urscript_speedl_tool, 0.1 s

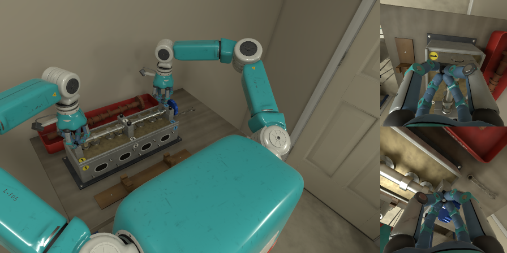R -47 569 835, 0 100 -1, 86 0 52, 7, tips 0 -10 123, 11 0 123, 0 11 123, -10 0 123. L -295 564 551, -1 100 1, -100 -1 -2, 7, tips 0 11 120, 18 0 124, 0 -10 122, -7 0 120. Base. Camera 732, 8 64 76, 99 -12 0

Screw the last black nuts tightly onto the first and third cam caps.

speedl(in_tool([0.000, 0.000, 0.000, 0.00, 0.00, 0.00]), a=5) # right
rq_move(255) # right
set_thumb([0.000, 0.000, 0.000]) # right
set_index([0.000, 0.000, 0.000]) # right
set_middle([0.000, 0.000, 0.000]) # right
set_ring([0.001, 0.000, 0.010]) # right
speedl(in_tool([0.000, 0.000, 0.000, 0.00, -0.01, -0.52]), a=5) # left
rq_move(236) # left
set_thumb([0.000, 0.000, 0.000]) # left
set_index([0.000, 0.000, 0.000]) # left
set_middle([0.000, 0.000, 0.000]) # left
set_ring([0.000, 0.000, 0.000]) # left
set_base([0.000, 0.000, 0.00])
